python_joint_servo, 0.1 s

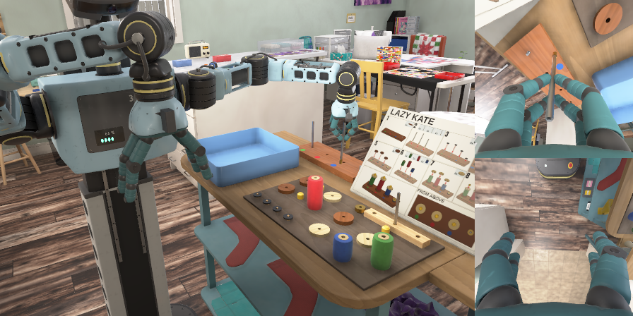R joints 120 13 -102 68 119 -97 -36, 508 -43 1154, 0 0 -100, 0 100 0, 112, tips 19 -66 131, 19 66 131, -19 66 131, -19 -66 131. L joints 83 116 -87 84 79 -92 19, 173 719 979, -20 16 -97, -62 -79 0, 2, tips 19 7 130, 19 -11 131, -19 -5 130, -19 5 130. Torso joints 703. Base. Camera 1049 -229 1408, -80 48 -37, 53 85 -5
right.servo_j([2.097, 0.233, -1.774, 1.190, 2.073, -1.696, -0.634])
right.gripper.move(0.112)
right.move_thumb(0.019, -0.066, 0.131)
right.move_index(0.019, 0.066, 0.131)
right.move_middle(-0.019, 0.066, 0.131)
right.move_ring(-0.019, -0.066, 0.131)
left.servo_j([1.452, 2.031, -1.510, 1.458, 1.385, -1.613, 0.335])
left.gripper.move(0.002)
left.move_thumb(0.019, 0.007, 0.130)
left.move_index(0.019, -0.011, 0.131)
left.move_middle(-0.019, -0.005, 0.130)
left.move_ring(-0.019, 0.005, 0.130)
torso.move(0.703)
base.move(0.000, 0.000, 0.000)

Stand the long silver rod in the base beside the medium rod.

right.servo_j([2.096, 0.233, -1.775, 1.191, 2.072, -1.695, -0.633])
left.servo_j([1.477, 2.119, -1.565, 1.367, 1.377, -1.546, 0.166])
left.gripper.move(0.000)
left.move_thumb(0.019, -0.007, 0.123)
left.move_index(0.019, 0.012, 0.118)
left.move_middle(-0.019, 0.014, 0.119)
left.move_ring(-0.019, -0.014, 0.119)
